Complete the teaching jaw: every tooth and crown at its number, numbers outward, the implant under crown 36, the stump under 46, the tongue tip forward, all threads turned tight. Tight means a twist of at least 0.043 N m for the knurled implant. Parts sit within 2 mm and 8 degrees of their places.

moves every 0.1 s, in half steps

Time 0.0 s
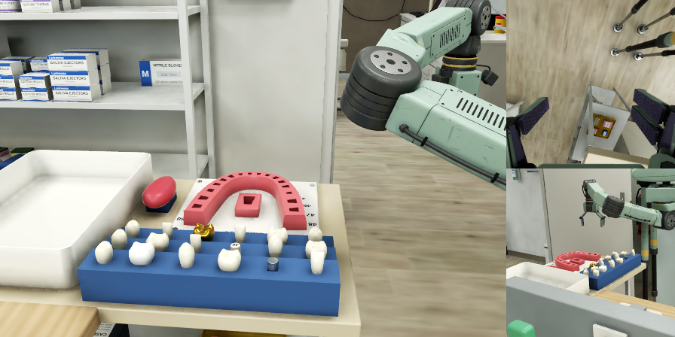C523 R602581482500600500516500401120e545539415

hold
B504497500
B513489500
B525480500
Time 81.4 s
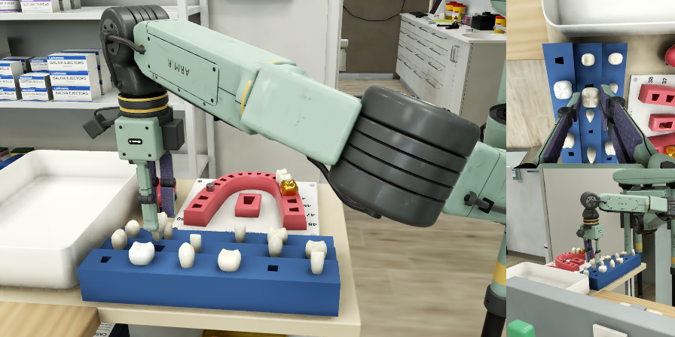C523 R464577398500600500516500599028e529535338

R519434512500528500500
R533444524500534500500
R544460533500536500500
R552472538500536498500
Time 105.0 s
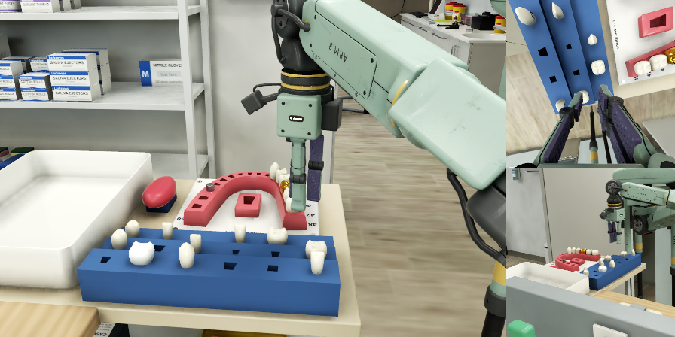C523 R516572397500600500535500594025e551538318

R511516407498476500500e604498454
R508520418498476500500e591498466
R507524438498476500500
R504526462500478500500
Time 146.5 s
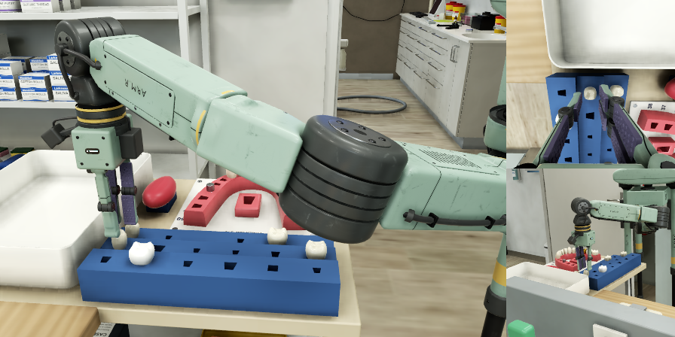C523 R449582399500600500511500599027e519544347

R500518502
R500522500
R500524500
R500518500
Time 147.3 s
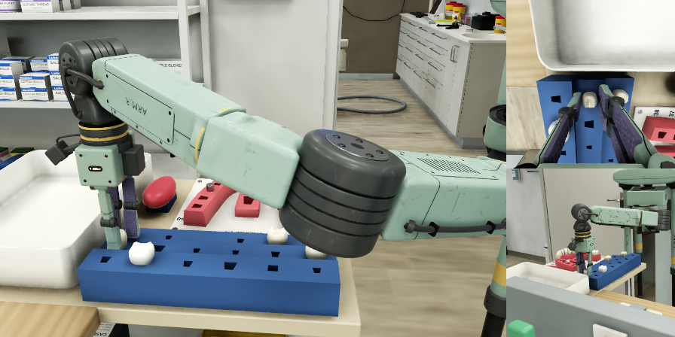C523 R449588399500600500511500599027e519547346

R500500498
hold
hold
hold
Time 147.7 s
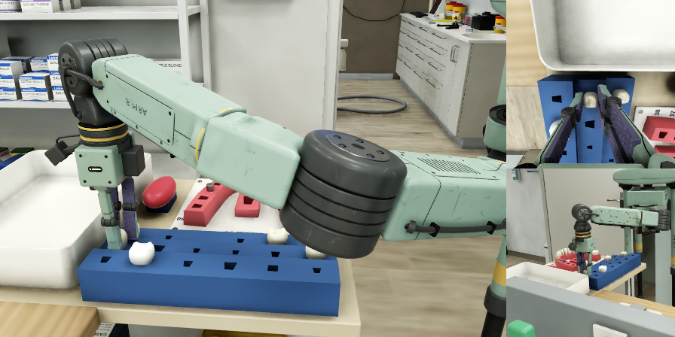C523 R449588399500600500511500599021e519547345

hold
R500500500500500500492
hold
hold
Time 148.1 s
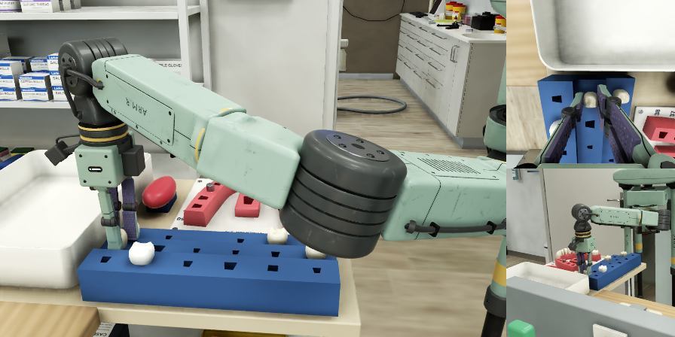C523 R449588399500600500511500599020e519547345

hold
hold
R500480500
R500456502
R502430504500494500500
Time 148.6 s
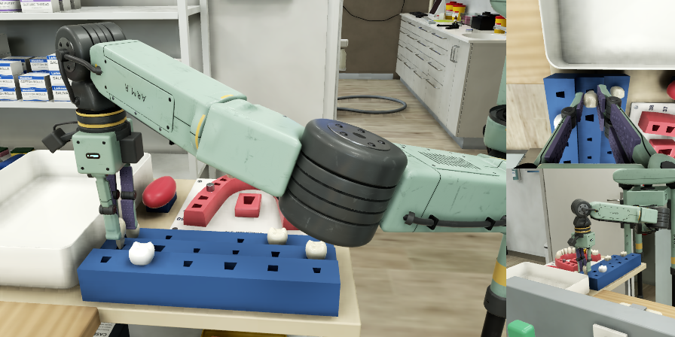C523 R449582399500600500510500599020e519544346

R507420511500486500500
R520430535500476500500
R535452561500470500500
R544474576500466500500
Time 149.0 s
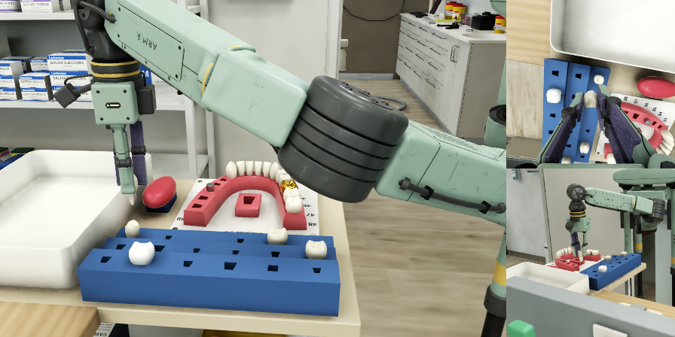C523 R455568409499600500491500600020e520536351

R545492580500464498504
R547502582500464498500
R547506582500466500500
R547510584502464500500
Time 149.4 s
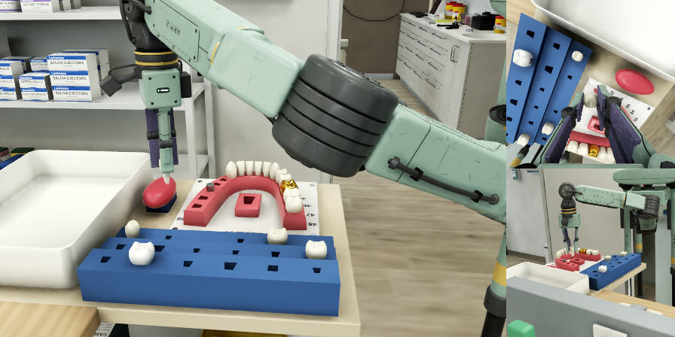C523 R465569427499600499464500593020e519532357

R547514584502464498500
R545516580500466498500
R545518580500466500500
R545520580502464500500e487496539
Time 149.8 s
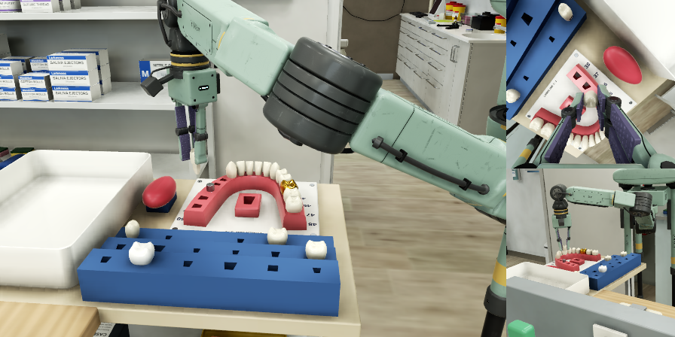C523 R475573445500600499441500581021e517529365

R545524580502464500500e479512542
R540528569500464500500e477524540
R533530558500464500500e484516536
R522530539502470500500e491508521
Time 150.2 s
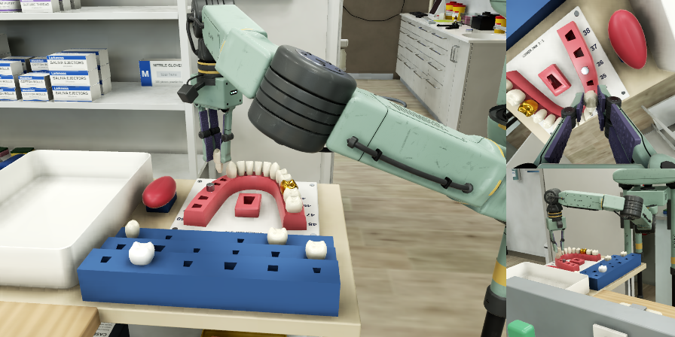C523 R483579459500600499421500562021e513532374

R512528520502476500500
R503518506500486498500
hold
R500500500
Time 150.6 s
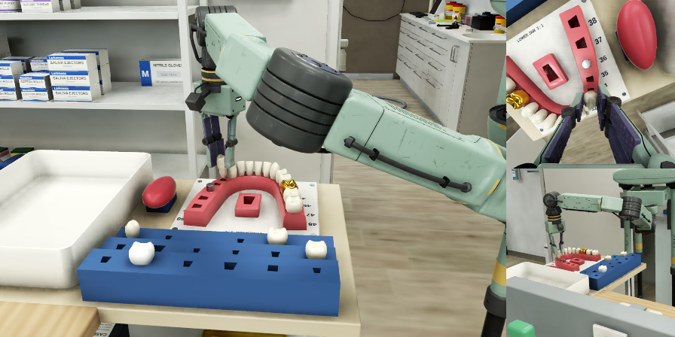C523 R484582461500600500416501555021e512533376

hold
hold
hold
R500512500
R498524500
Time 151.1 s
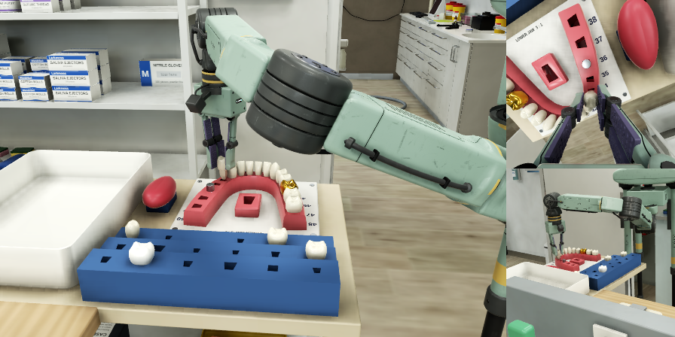C523 R484584461500600500417501555021e512533376

R498530500
R500526500
R500518500502498502500
R500512500
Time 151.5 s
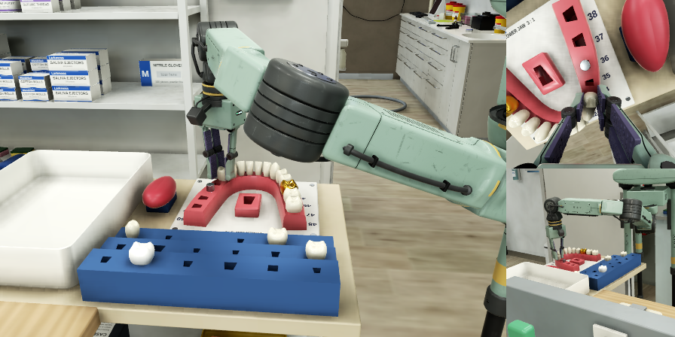C523 R484589461500600500416500554021e511536375

R500506500500500500500
R500504500
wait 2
R500504500500500500510
hold
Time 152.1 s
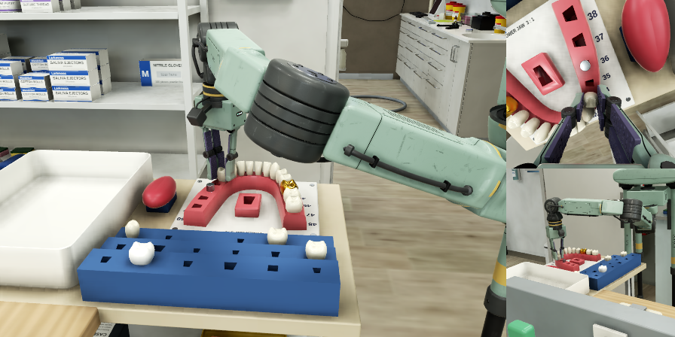C523 R484589460500600500416500555021e511536374

hold
hold
hold
hold
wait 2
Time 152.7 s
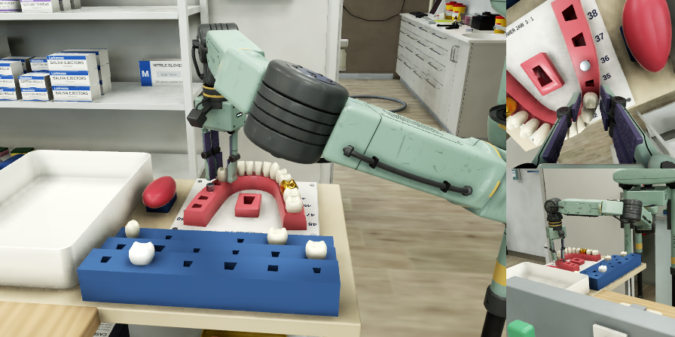C523 R484589461500600500416500555031e511536374

R500480498500506500500
R496458496500512500500
R486446478500522500500
R474444461500532500500
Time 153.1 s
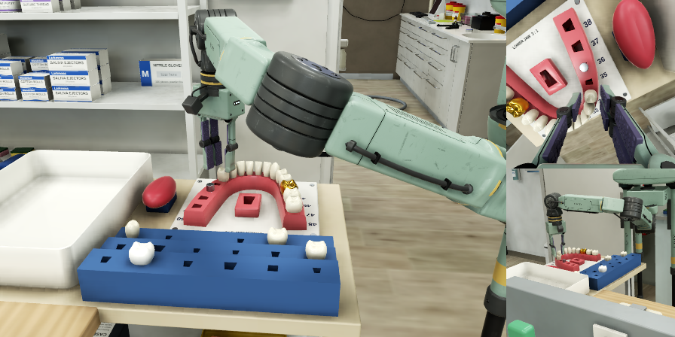C523 R483582459500600500422499562031e512533374

R462456445500534500500
R457472437498534500500
R454482432498534500500
R452486430500534500500
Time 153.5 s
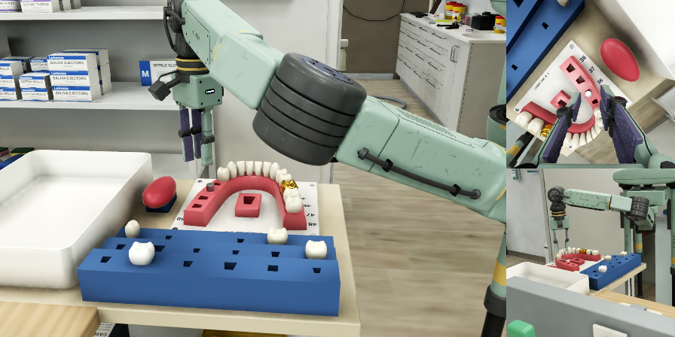C523 R474574445500600500441500581031e514534367

R454492430500534500500
R452496430500534500500
R452502430498534500500
R454506430498534500500
